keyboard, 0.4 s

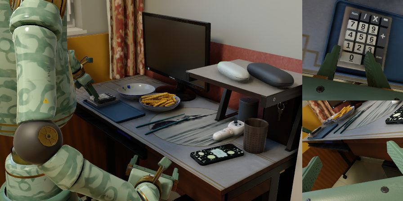R 9 532 889, 13 10 99, 95 27 -16, 110. L -265 530 1519, 41 86 31, 60 0 -80, 41. Base. Camera 579, 0 35 94, 100 1 0

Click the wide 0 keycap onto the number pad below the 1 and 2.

L> d1 r5 x41
